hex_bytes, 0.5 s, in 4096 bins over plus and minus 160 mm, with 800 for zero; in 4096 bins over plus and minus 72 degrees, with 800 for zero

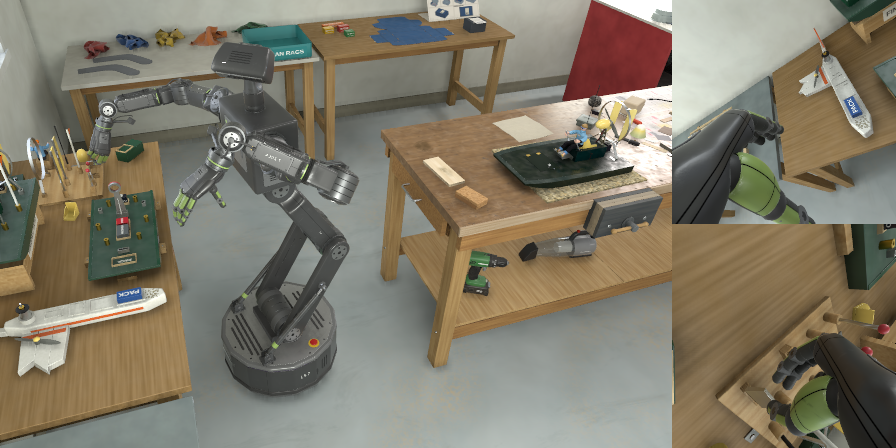R -963 1159 1883, -63 74 23, 26 49 -83, 19, tips 15 30 124, 23 63 125, 6 64 125, -10 40 66, -22 39 59. L -343 843 1114, 0 100 0, 87 0 50, 96, tips 15 12 123, 21 -106 124, 4 -106 125, -13 -107 122, -28 -104 102. Base. Camera 1231, 1 62 78, 100 -1 0

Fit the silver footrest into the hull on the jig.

7F38158BD8338037D4CCC800800800800800800800800800800800800800800800800800800800800800000800800800800800800800800800800800800800800800800800800
